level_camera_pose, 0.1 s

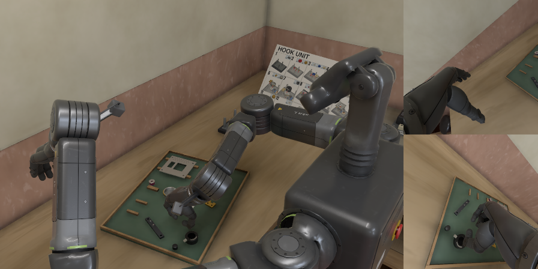R -67 780 744, 1 100 -1, -74 1 67, 10, tips 18 29 106, 17 65 108, 7 44 74, -10 40 66, -22 39 59. L -285 520 616, 0 100 0, 78 0 -63, 96, tips 15 12 123, 21 -106 124, 4 -106 125, -13 -107 122, -28 -104 102. Base. Camera 845, -1 55 84, 100 1 0
R483695436501600499426501567010t500500500i500500500m500500500r500500500l500500500 L429630404500600500578500437096t500500500i500500500m500500500r500500500l500500500 B500500500

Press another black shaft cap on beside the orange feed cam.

R480698428501600499423501564010i500499500
